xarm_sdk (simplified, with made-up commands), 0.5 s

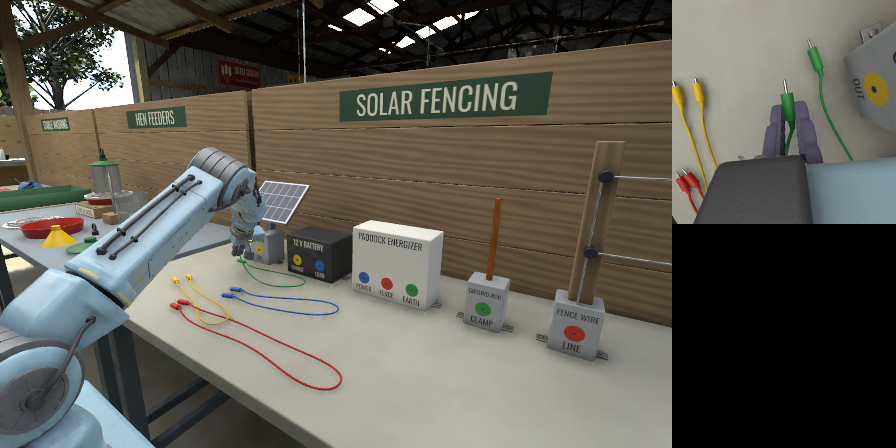R 668 368 67, 10 52 -85, 98 -19 0, 11. Base. Camera 12 -487 427, 79 55 -25, 57 -82 0
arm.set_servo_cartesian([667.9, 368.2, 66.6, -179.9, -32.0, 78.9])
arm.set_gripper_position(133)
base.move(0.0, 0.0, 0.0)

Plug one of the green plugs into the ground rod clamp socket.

arm.set_servo_cartesian([646.0, 249.9, 97.2, -179.6, -31.9, 67.6])
arm.set_gripper_position(4)
base.move(0.0, 0.1, 0.0)
